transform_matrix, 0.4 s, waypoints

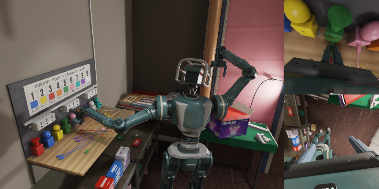R 303 -286 415, 0 0 -100, 0 -100 0, 110. L 112 883 58, 20 56 -80, 94 -34 0, 12. Base. Camera -1227 399 827, 94 -4 -35, -4 -100 0
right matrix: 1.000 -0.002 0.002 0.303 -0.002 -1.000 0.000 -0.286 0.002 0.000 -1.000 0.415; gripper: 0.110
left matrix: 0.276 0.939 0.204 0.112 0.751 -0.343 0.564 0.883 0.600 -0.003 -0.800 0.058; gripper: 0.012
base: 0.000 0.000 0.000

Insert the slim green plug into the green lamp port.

left matrix: 0.276 0.939 0.204 0.115 0.751 -0.343 0.564 0.893 0.600 -0.003 -0.800 0.060; gripper: 0.000
